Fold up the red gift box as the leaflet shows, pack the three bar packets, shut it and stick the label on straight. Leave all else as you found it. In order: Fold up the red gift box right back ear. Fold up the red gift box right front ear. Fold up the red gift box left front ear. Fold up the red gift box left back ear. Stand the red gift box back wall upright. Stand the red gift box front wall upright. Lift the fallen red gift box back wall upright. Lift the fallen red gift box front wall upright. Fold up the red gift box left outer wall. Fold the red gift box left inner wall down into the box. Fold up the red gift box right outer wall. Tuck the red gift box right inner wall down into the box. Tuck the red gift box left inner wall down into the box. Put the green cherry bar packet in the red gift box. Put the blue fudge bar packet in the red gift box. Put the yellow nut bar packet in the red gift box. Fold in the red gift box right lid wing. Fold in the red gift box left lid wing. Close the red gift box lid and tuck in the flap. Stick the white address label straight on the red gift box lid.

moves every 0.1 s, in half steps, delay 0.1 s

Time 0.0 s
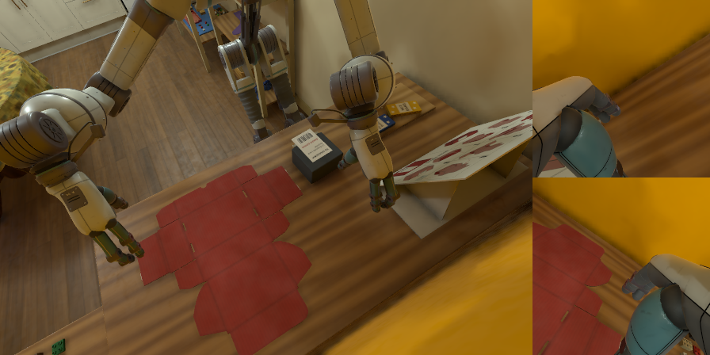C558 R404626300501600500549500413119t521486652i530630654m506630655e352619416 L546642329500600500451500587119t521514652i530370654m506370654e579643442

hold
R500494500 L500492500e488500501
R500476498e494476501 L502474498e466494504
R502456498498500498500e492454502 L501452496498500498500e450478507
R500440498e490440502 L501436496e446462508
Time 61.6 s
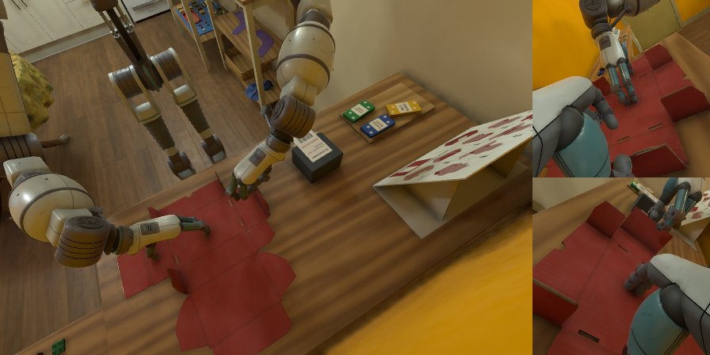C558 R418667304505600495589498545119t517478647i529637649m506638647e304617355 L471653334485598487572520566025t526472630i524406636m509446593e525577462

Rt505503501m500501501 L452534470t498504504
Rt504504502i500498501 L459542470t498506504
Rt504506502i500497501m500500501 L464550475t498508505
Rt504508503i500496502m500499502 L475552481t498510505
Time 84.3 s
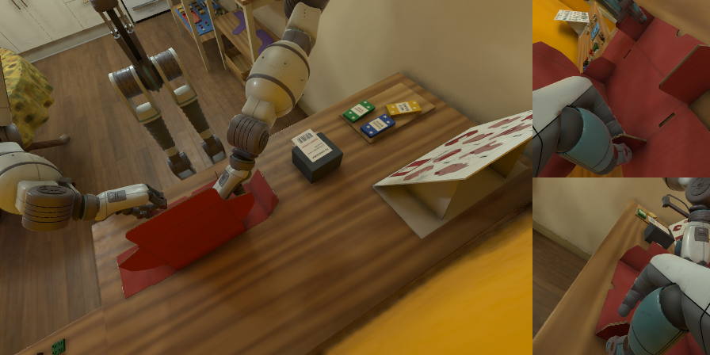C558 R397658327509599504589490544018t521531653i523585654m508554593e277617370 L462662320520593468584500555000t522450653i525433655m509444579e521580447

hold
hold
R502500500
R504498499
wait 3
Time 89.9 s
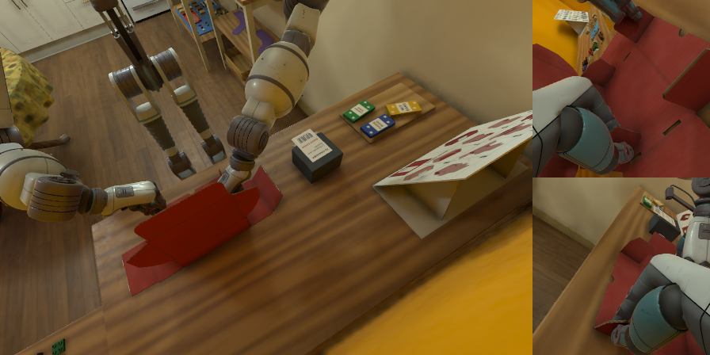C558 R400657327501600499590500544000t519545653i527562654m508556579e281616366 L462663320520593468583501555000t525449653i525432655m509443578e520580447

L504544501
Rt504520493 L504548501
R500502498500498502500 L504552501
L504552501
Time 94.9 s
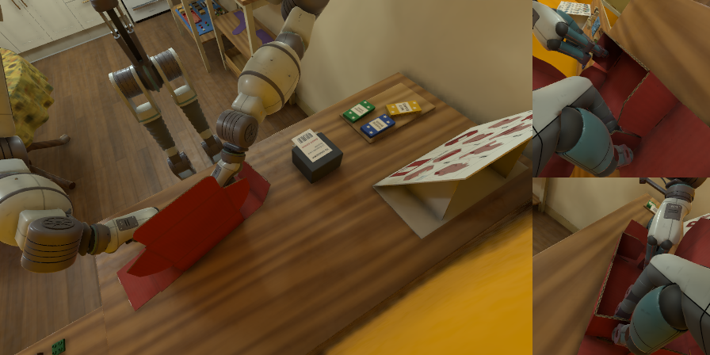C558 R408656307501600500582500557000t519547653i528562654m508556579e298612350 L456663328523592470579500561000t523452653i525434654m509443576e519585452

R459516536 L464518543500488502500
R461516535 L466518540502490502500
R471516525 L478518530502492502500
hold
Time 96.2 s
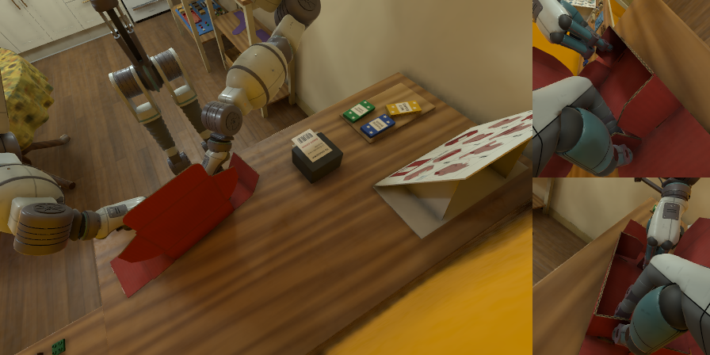C558 R400656314501600500582499557000t519547653i528562654m508556579e288613356 L448664336526593472574500568000t522452653i525434654m509443576e513596462

L500516502e450560532
Le445560531
Le443558529
Le438558526
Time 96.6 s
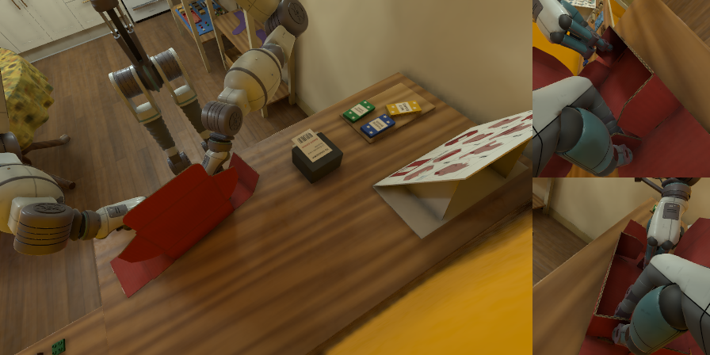C558 R400656314501600500582499557000t519547653i528562654m508556579e288613356 L449664336526593472574500568000t522452653i525435654m509443576e504607468

L500516500e434558525
Le429556522
L500516500500500500500e425556521
Le422554517
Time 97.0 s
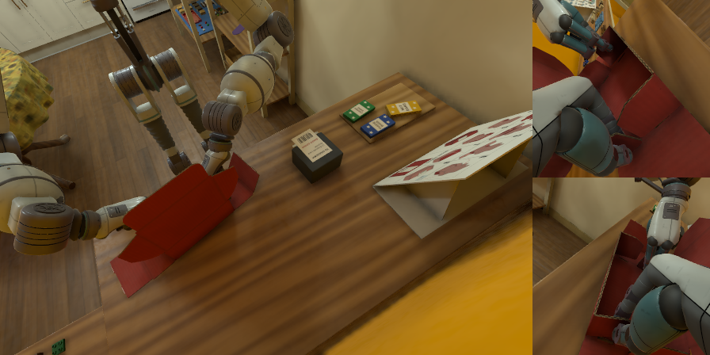C558 R400656314501600500582499557000t519547653i528562654m508556579e288613356 L448664336525593472574500568000t522452653i525435654m509443576e491618472

Le417552514
Le414548511
Le418542508
Le446528504
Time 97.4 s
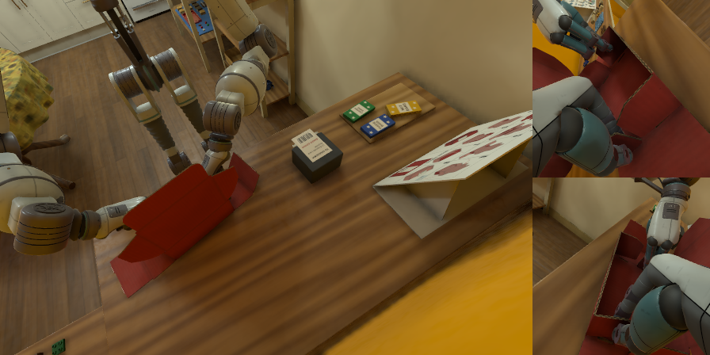C558 R400656314501600500582499557000t519547653i528562654m508556579e288613356 L448664336526592472574500567000t522452653i525435654m509443576e476628475

hold
hold
Rt508516495i501483492
hold
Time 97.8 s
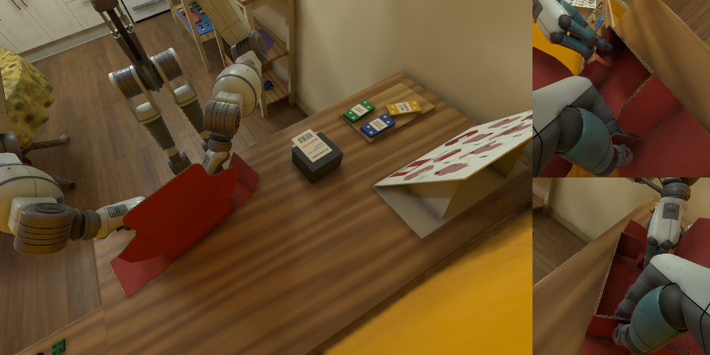C558 R400656314501600500582499557000t519547653i528562654m508556579e288613356 L448664336526592472574500568000t522452653i525435654m509443576e469631475

Ri498481491
hold
Rt507513496i495480491
Rt512514496i502483493
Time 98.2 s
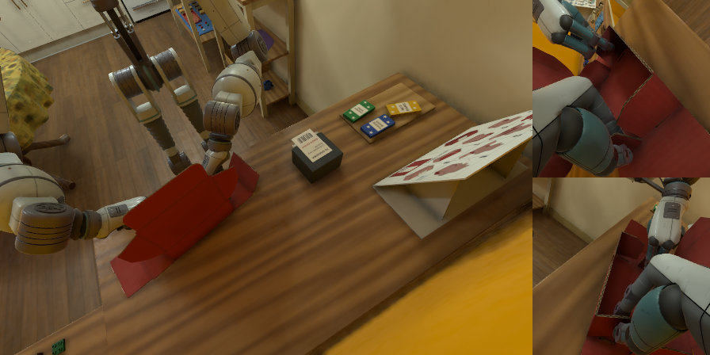C558 R400657314501600500582499557000t517548652i526563654m508556579e288613356 L448664336526592472574500568000t522452653i525435654m509443576e469631475

hold
R498510498
L502518500
L502524500
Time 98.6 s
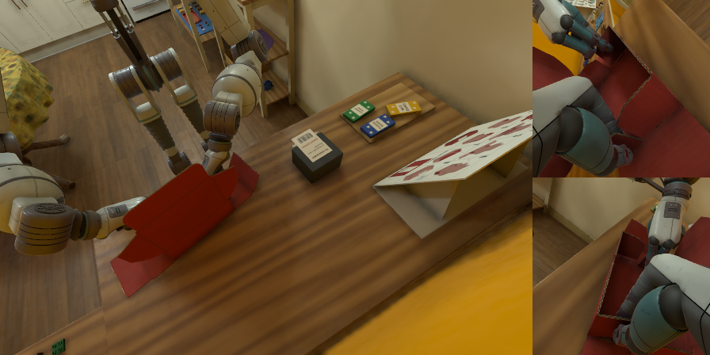C558 R400657314500600500582499557000t517547653i525562654m508556579e288613356 L448664336526592472574500568000t522452653i525435654m509443576e469631475

R498508498t507510497i502490496 L502530500
R498500498t501502500i500498500 L502536500
R500496498t500499500i500501500 L502540502
L502540502
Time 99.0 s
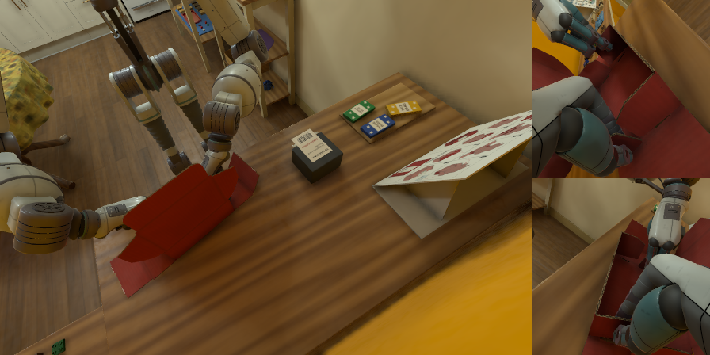C558 R399656314500600500582500557000t517546653i525564655m508556579e288613356 L448664336526592471574500568000t522453653i525435654m509443575e469631475

R503490497t500500499i500501499
R503464495t500501499i499503500
R503438495t500499499i499508499
R503426495t502495499i498516499m500499506
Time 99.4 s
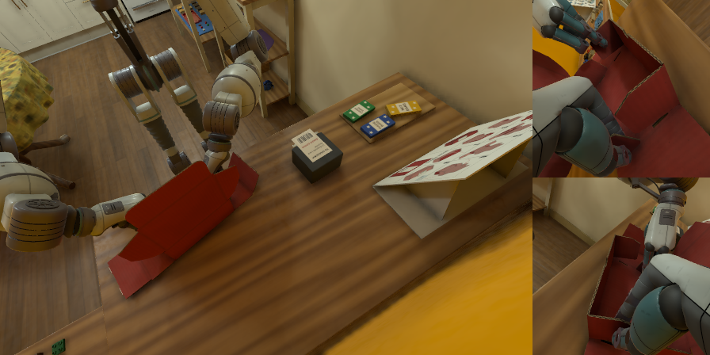C558 R399651314500600500582500557000t517542653i525562654m508556579e287612355 L448664336526592472574500568000t521452653i525435654m509443575e469632475

R503430495504504499500t503503500i499509499
R503436493514514497500t502501501i499505501m500500502
R501448496525524494500t502498501i499503502m500500503
R499470496533532493500
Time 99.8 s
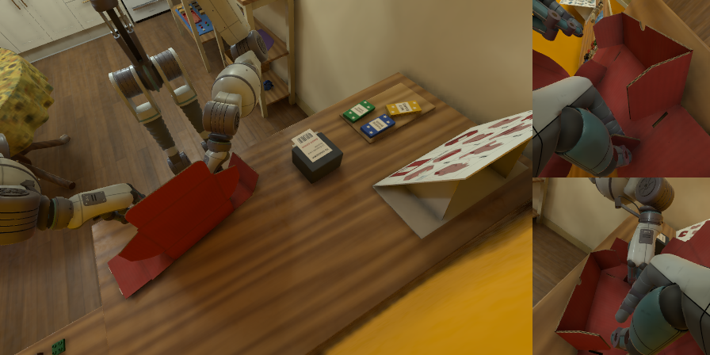C558 R399637315502600505585496552001t519542653i524573654m509555583e287609352 L448664336526592471573500568000t521453653i525435654m509443575e469632475

R497490497537538492500t502498500
R497500497539542491500t501500500i500501500m500500503
R497502497539542491500
R498504498539540491500m500500503e489530550
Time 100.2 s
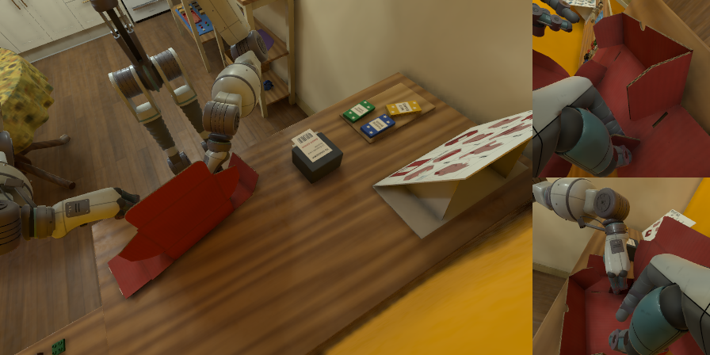C558 R399633316512595529595481525005t521539653i524576655m509555588e285612356 L448664336526592471573500568000t521453653i525435654m509443575e469632475

R498506498539540491500m500500503
R498506498539542491500
R498506498539542491500m500500503
R498508500537540492500
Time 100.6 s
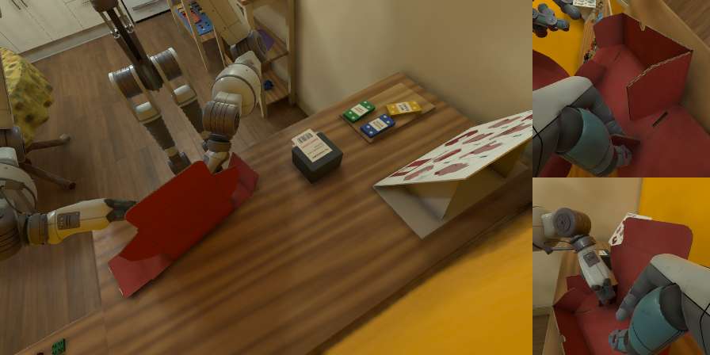C558 R398633317528583548596473491005t521540653i524576655m509555591e282617366 L448664336526592471574500568000t521453653i525435654m509443575e469632475

R497508503537540492500
R497508503537542492500
R497510503539542489500
R497510503539540489500
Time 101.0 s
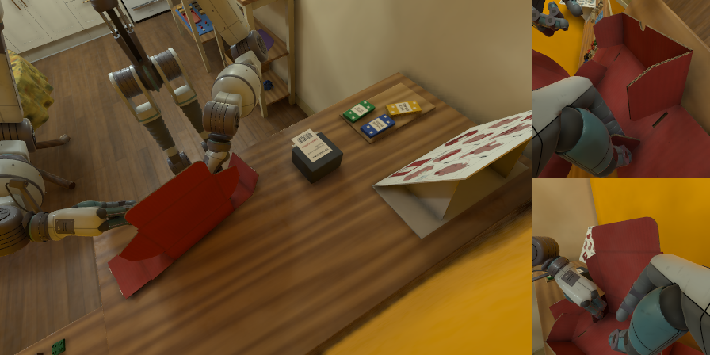C558 R398633318548567557587474457005t521540653i524576655m509555593e279622379 L448664336527592471574500568000t521453653i525435654m509443575e469632475

R497510505539540491500
R497508507537540492500
R497508507537542492500
R497508507539542491500
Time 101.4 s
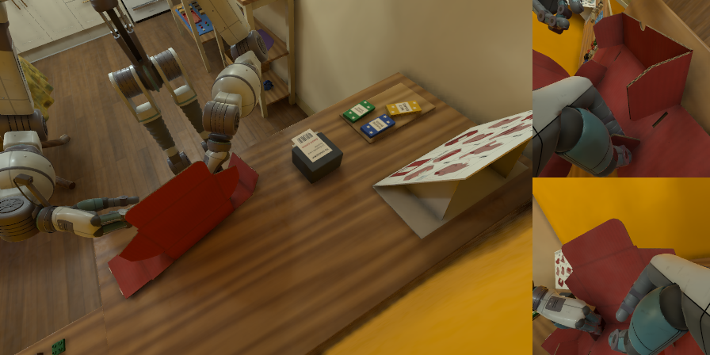C558 R398633320568548556569484430005t521540653i524576655m509555593e277627395 L448664336527592471574500568000t521453653i525435654m509443575e469632475

R500510508539542491500
R500510508539540491500
R500508508533534493500e509512578
R500506502520520496500
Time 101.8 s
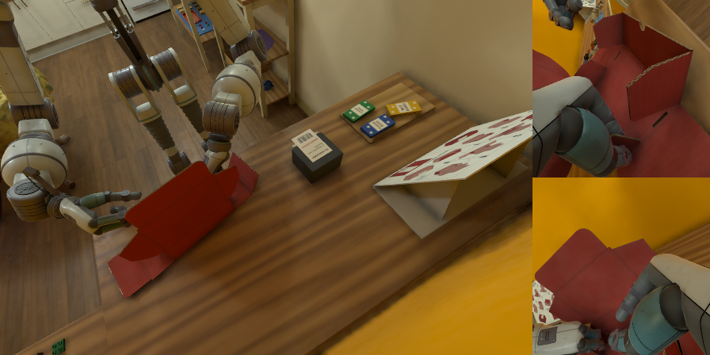C558 R397633321584529545546503411005t521540653i524576655m509555593e276630412 L448664336527592471574500568000t521453653i525435654m509443575e469632475

R502504498506508499500
hold
hold
hold
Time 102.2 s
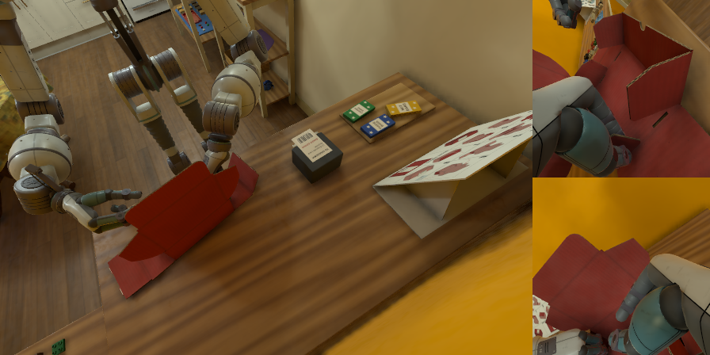C558 R397633321588526541541507409005t521540653i524576655m509555593e277631418 L448664336527592471573500568000t521453653i525435654m509443575e469631475

hold
R503504495
R505506495
R505506495
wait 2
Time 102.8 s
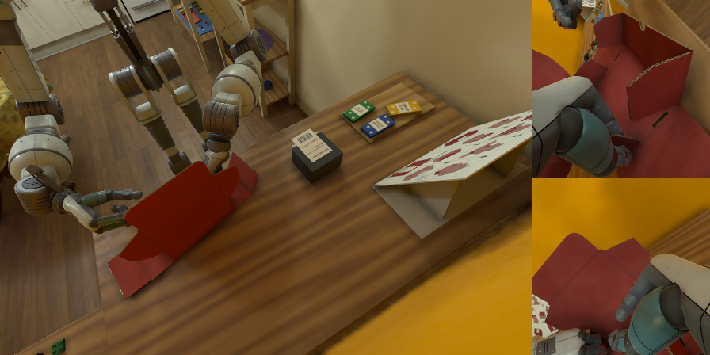C558 R398634321587526541541507409005t521540653i524576655m509555593e278631418 L448664336527592471573500568000t521453653i525435654m509443575e469631475

R503506495
R503524495
R503544493500498500500
R501556494
R503556493500498500500
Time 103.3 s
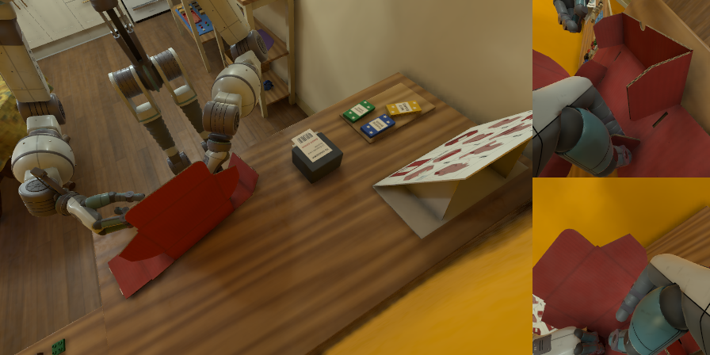C558 R398638321587526542541506409005t521540653i524576655m509555593e279631418 L448664336527592471573500568000t521453653i525435654m509443575e469631475

R505554493
R506550490500498500500
R510544488498498500500
R515534482496500499500
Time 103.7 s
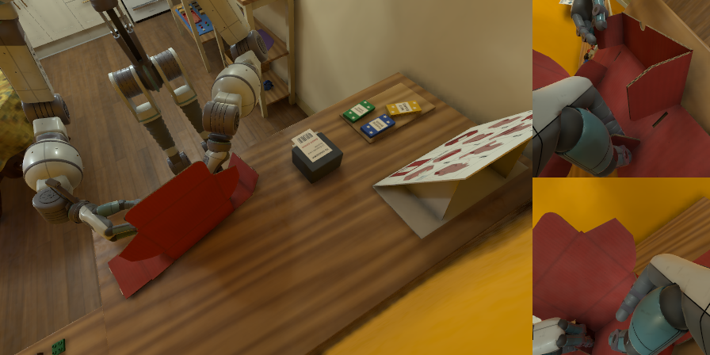C558 R398648320587525543543506410005t521540653i524576655m509555593e282633418 L448664336527592471573500568000t521453653i525435654m509443575e469631475

R518522480491500498500
R521510477489500496500
R525504474488500494500
R526500472488500494500t497501499
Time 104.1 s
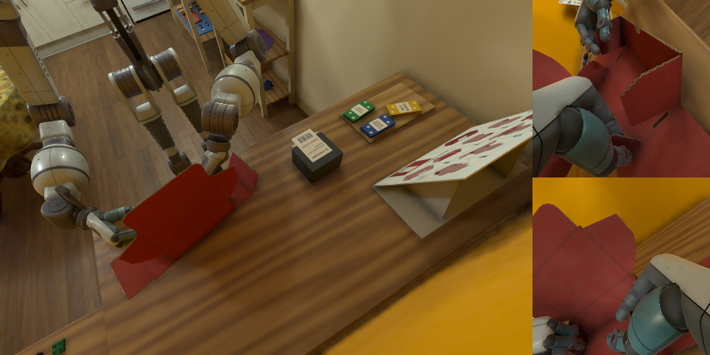C558 R401652317587526541543500410006t524538654i524576655m509555593e287635416 L448664336527592472573499568000t521453653i525436654m509443576e469631475

R526500472t496502499
R524500472t495502499
R518502480
Rm500499501
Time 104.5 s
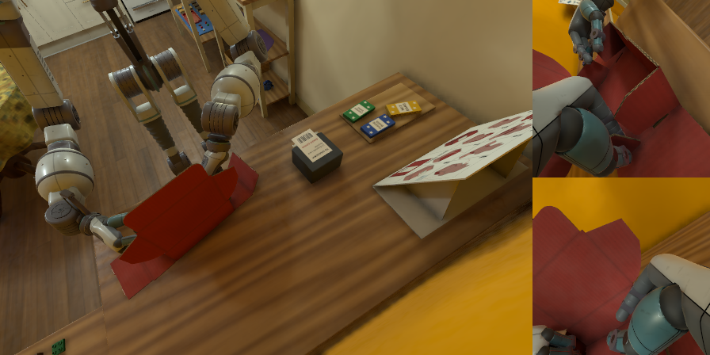C558 R406651312588526540543495410006t523539653i524576655m509555593e292636413 L448664336527592472573499568000t521453653i525436654m509443576e469631475

Rt497502500
hold
hold
hold
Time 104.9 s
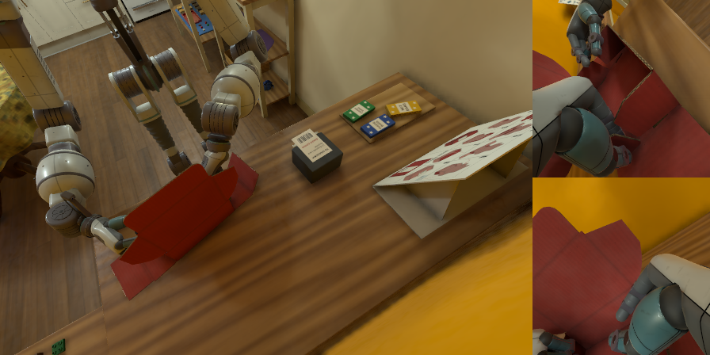C558 R407651311588526540543495410005t521539654i524576655m509554594e293636412 L448664336527592472573499568000t521453653i525436654m509443576e469631475

R509508484
R516510470t498503499m500500499
R521510465500498500500
R520512469m499501500
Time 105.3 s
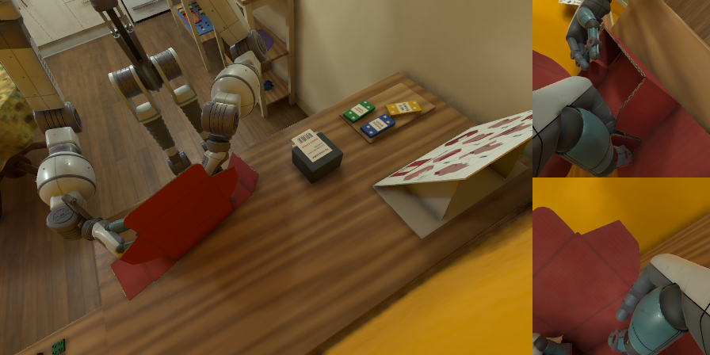C558 R408651308588526540543495410005t521540653i524576655m509554593e294636410 L448664336527592472573499568000t521453653i525436654m509443576e469631475

R518514478
R515518484502500500500
R513520493m501500500
R512520499504500501500t498500499
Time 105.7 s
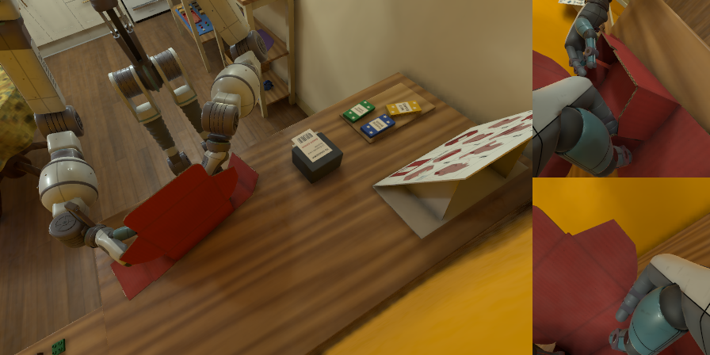C558 R411653305588526541543495410003t521541653i524575655m508555593e298637405 L448664336527592472573499568000t521453653i525436654m509443576e469631475

R516520507i499503500
R519520512t498499500
R520520514i499505500
Ri498505501m500499503
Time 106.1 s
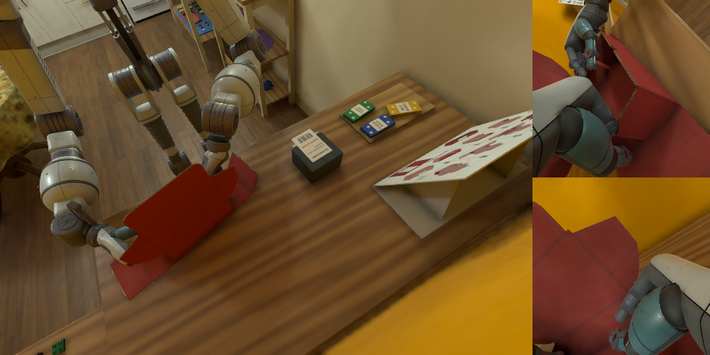C558 R412653305587527540543496410003t521541653i524574654m509555590e298637405 L448664336527592472573499568000t521453653i525436654m509443576e469631475

R514518509503498497500t497498500
Ri498505501
Rm499499504
Ri498505501
Rt498498501m499499504 L504532501t501489497i501507498m500500502
Rm500499505 L504522501t500501500i500501500m500500501
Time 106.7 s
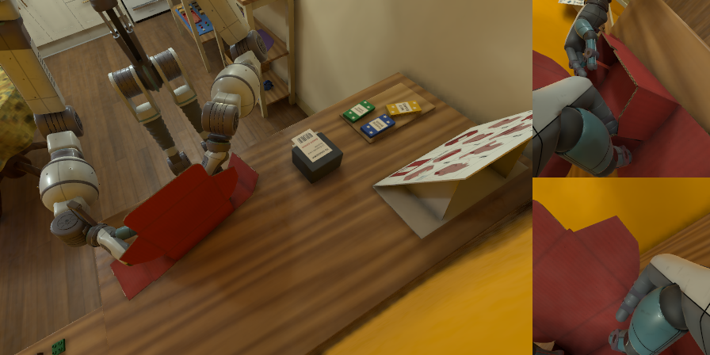C558 R412653305587528540543495410004t521541653i524575655m508555591e298637405 L448664336527592472573499568000t521453653i525436654m509443576e469631475

Ri498505501 L506516501i500499500
Rm500499505 L508514498
L506500501t501500500i500499500m500500501
Rm500500502 L503480503t501500500i500498500m500500502
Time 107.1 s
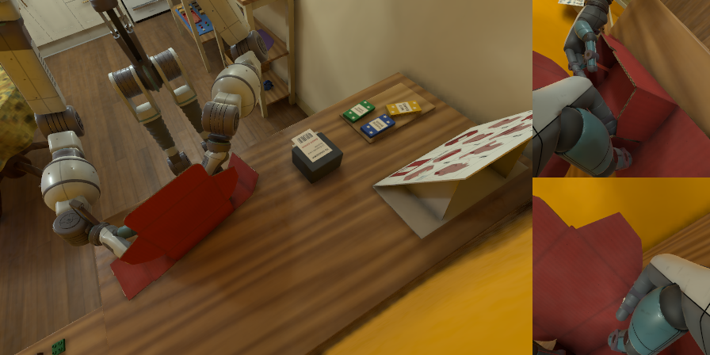C558 R414653307587528541544495410006t521539654i524577655m508553594e298637405 L448665336526592472574499568000t520456654i525434654m509443575e469632475

L497460505t501504499i499494500m500501503e502496500
Rt498501499i498502500 L491448506t501507499i498489500m500502508e501496496
L490448508t501510500i498486501m500502510e503496495
L492450510t500510500i498486501m500501510e508496492
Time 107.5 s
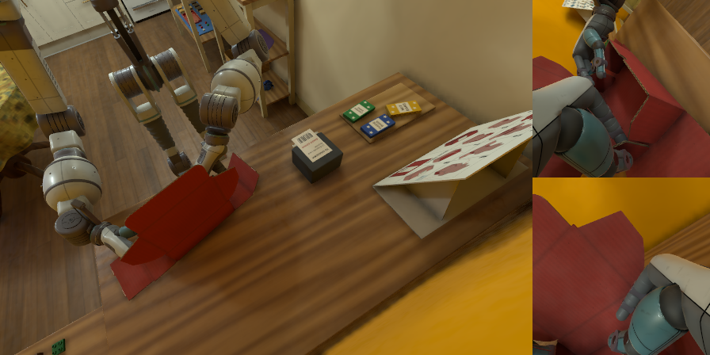C558 R414653307587527541544495410007t521538654i523578655m508553596e299637405 L447657337526592472574500568003t521459653i524428654m509444580e470631475

Rm501500500 L499448513499500506500t500501500i499497501m500499505e511496502
Ri498502500 L510440518496498517500t500501500i500498500m500500503
Rt498500500m500500499 L524442523490496529500t501503500i500497500m500500503
Rm499501499 L534462531488494538500t500508500i499492500
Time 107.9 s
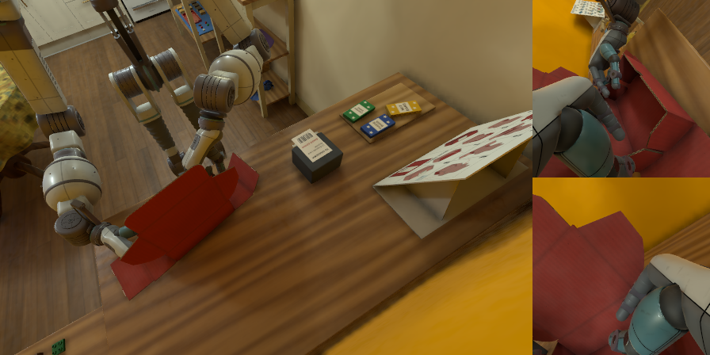C558 R414653306587527541544495410005t521539653i523577655m509553595e299637405 L447645340522593470573505568014t521465653i523418655m509445589e473630475

Ri498502500 L539480536485494542500t500510500i498490500m500500502
Rm500501499 L541488538483494545500t500511500i499489500m500501502e492496586
Rt498500500m500501499 L541490538483492545500t500511500i499489500
Rm500501499 L539492538483492543500t500512500i500489500
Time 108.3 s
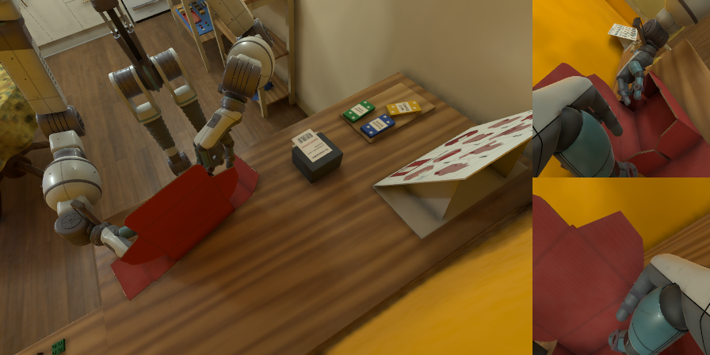C558 R414653306587527541544495410005t521540653i524576655m508554594e299637405 L453637347498592461566531569029t521476653i522407655m509445592e474628489

Ri498503500 L539494538483492543500t500512500i500489500
L539498536483492543500t500512500i500489500e462506560
L535526529486494538500e450512544
L522570518491496525500e446518526
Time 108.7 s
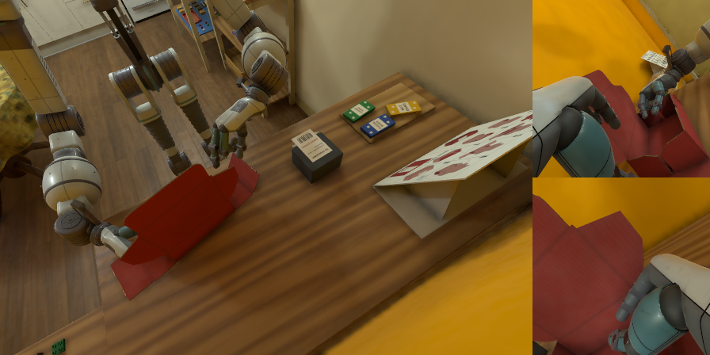C558 R414653306587527541544495410005t521540653i524576655m508555593e299637405 L460634354474582450549556567051t521491653i521393655m509446593e470628503

L512580508497498513500
L502552502
hold
Rm500499500
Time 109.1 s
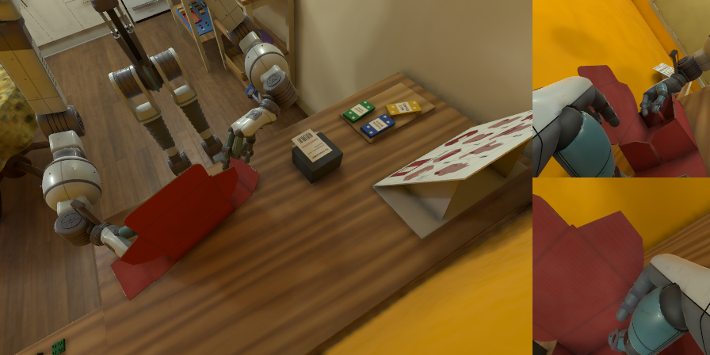C558 R414653307587527541544495410005t521540653i524576655m508555593e298637405 L462645357465576446541565565057t521495653i521389655m509446593e462631506

hold
hold
L502506498t501500500
L503510497
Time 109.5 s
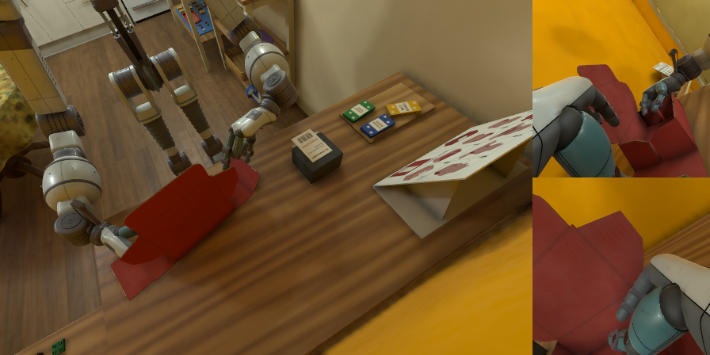C558 R414653307587527541544495410005t521540653i524576655m508554593e299637405 L462645357466577446541564565057t521495653i521389655m509446593e462631507

Rt497499499 L501532494498500502500
L493554489497500503500
L487574487495500503500t501500500
Rt498500500i499500500 L482574482493500506500
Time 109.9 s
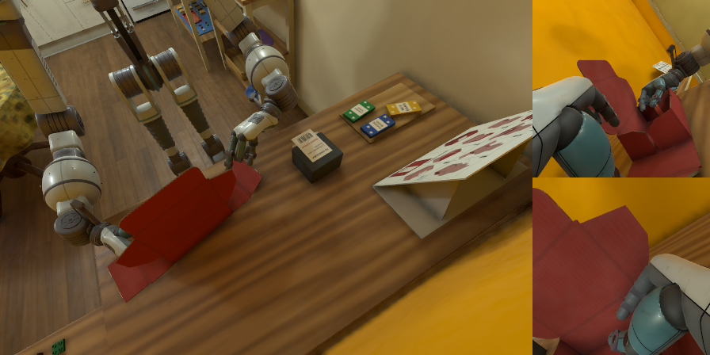C558 R414653306587528541544496410007t522539653i523579655m508554593e298637405 L463651357466577446541564565061t518499652i521389655m509446593e461631506

Rt500507499i501491498m500500498 L478554476t504494501
Rt501514496i502483495m500499496 L473526471t505489501
Rt502519494i503478493 L467524471t505489501
Rt501512496i502487495m500500496 L466520469t506488501
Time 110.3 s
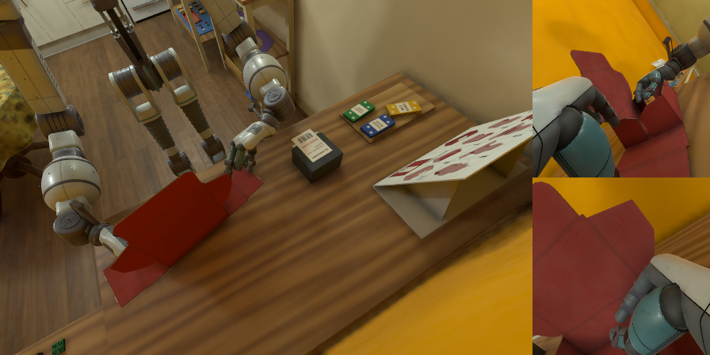C558 R414654307587528541543496410000t523548651i525568652m509554591e298637405 L460658354466577446541564565061t518499652i521389655m509446593e458633504

Rt499504499i500497499m500500496 L474504473493500506500t506493501
Rt498488504i498511504m500500503 L483486481
Rt497486504m500499506 L489472488t502501501
Rt498485503 L488468490495500503500
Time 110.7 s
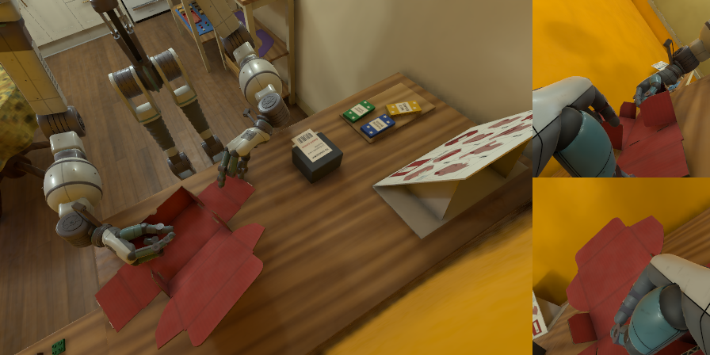C558 R414655306587526541544496410000t522545652i524571654m509554589e299637405 L456657350465575444540566564055t523493653i521389655m509446593e455635501

Rt499491501m500501505 L485468489495500505500
L482472485495500505500t502496500
Rt500499500m500502502 L480472482495500505500
Rt501505500m500500499 L475474479t502493500
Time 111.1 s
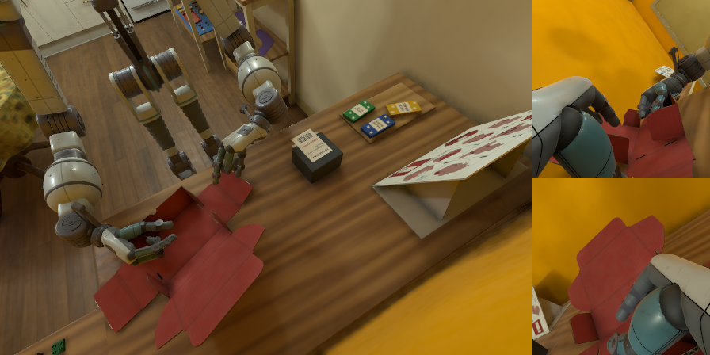C558 R414655306587526542544496410012t520533654i523577655m509554596e299637405 L454650348464574443540568562061t522498653i521389655m509446593e456635500

Rt501506499m500500498 L472476477495498505500t503491501
Rm500499498 L475478481493498506500t503489501
Rt500503499 L493488497495500505500
Rt500501500m500500499 L516500517499500504500t505491501
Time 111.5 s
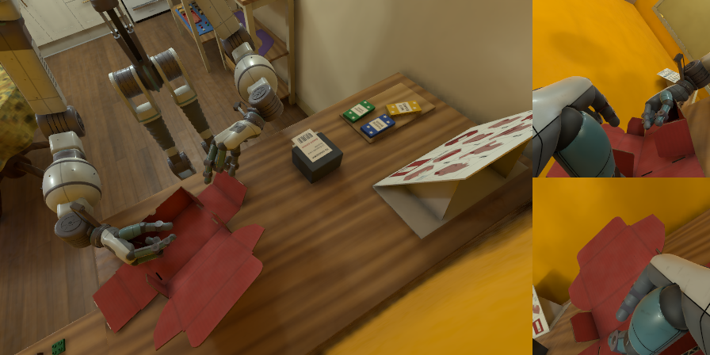C558 R413655306587526542545496411006t522539653i523577655m509554594e299637405 L450643345464573441539569561056t520494653i521389655m509446593e456635498

L531520528500500502500t505496500
L531536530t503499500
L524550525500500500500t498505500
L518552518t497507500
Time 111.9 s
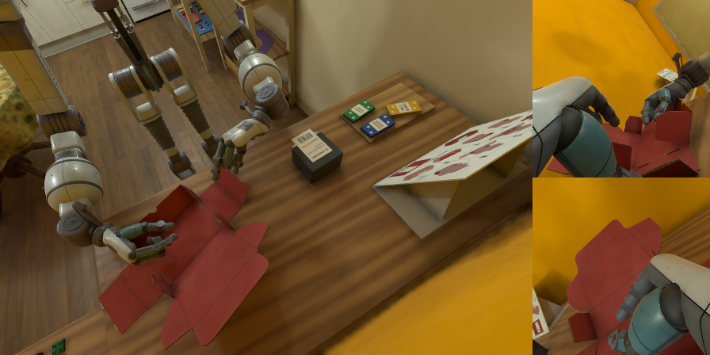C558 R414655307587526542544496410005t521539653i523577655m509555593e299637406 L456648350463572442539569561050t525488654i521389655m509446593e456634501

L510556510500500500500
L505554505498500502500
L501538504
L500516502
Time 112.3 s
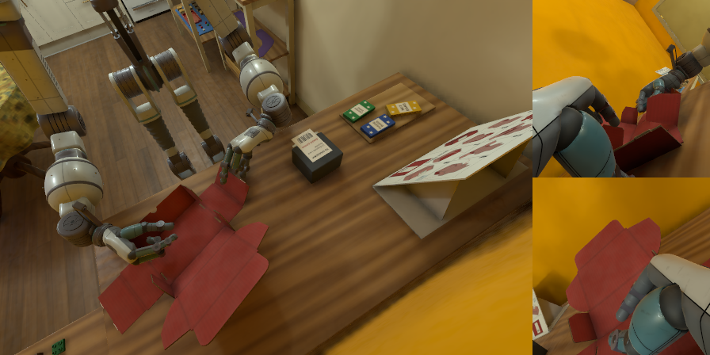C558 R414655306587526541544496410005t521539653i523577655m509555593e299637406 L458658352462572441538570561054t522492654i521389655m509446593e453635502

Lt499504499
Lt499506499
Lt499507499
R500488500 L500498500t499508500
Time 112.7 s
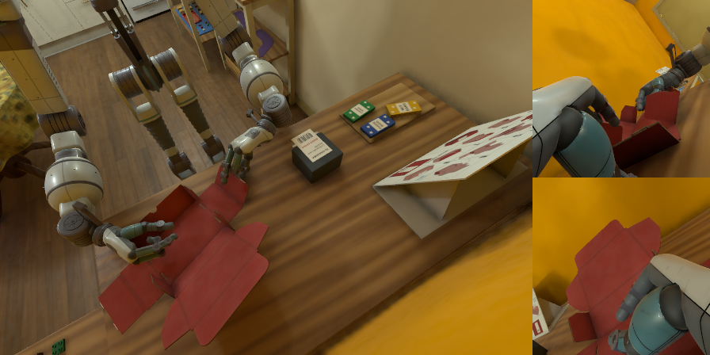C558 R414655307587526541544496410005t521539653i523577655m509555593e299637406 L458658352463572441538569561052t521490653i521389655m509446593e453635502

R500466500 L500482500t499509500
R500440498498498500500 L500468500t500509500
R500424498494494501500 L500460500t500504500
R499430494484484503500 L500468500t501498500
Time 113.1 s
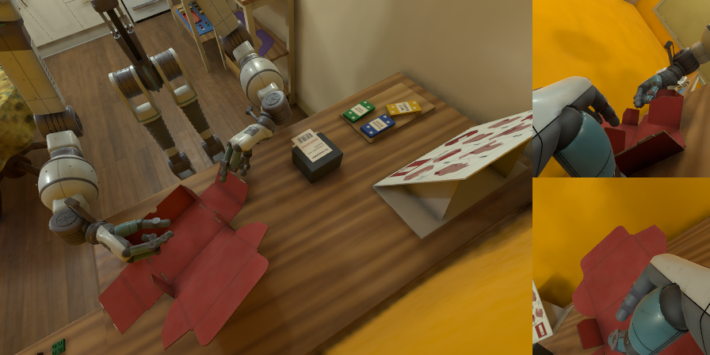C558 R414647306587526542544496410005t521539653i523577655m509555593e297637405 L458654352463572441538569561061t521499653i521389655m509446593e454635502

R499452488472472504500 Lt500496500
R498474482464462506500 L500498500
R498486482462460506500 Lt500498500
R498490482462458506500
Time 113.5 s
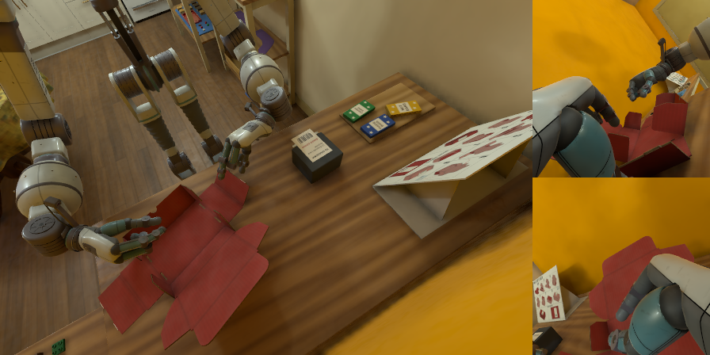C558 R413638305577539551561481423005t521539653i523577655m509555593e294633393 L458651352463572441538569561058t521496653i521389655m509446593e455634503

R497494484462458506500
R497496486462458506500
R497498486461460509500
R499498486461460509500
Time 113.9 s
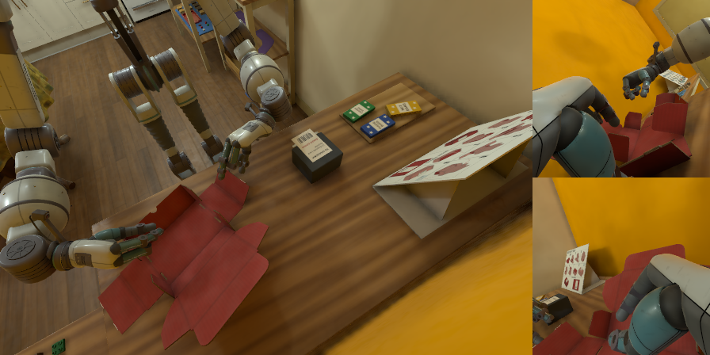C558 R412638302559556558580467451005t521539653i523577655m509555593e296628376 L458651352463572441538570561057t521495653i521389655m509446593e455634503

R499498486463460508500
R499498488462458506500
R497498488462460506500
R497498488461460507500
